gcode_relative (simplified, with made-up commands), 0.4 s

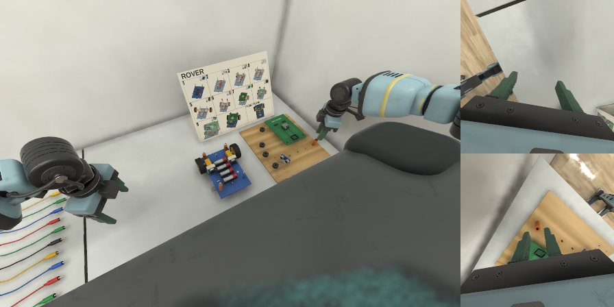R 408 -603 828, 0 -1 -100, -77 64 0, 28. L 432 163 912, 1 0 -100, 88 -47 1, 78. Base. Camera 142 -34 1372, 52 -27 -81, -46 -89 0

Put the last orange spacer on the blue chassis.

T1 G91 G1 X0.8 Y-0.1 Z-25.3 A0.2 B0.4 C-0.5 S28.3
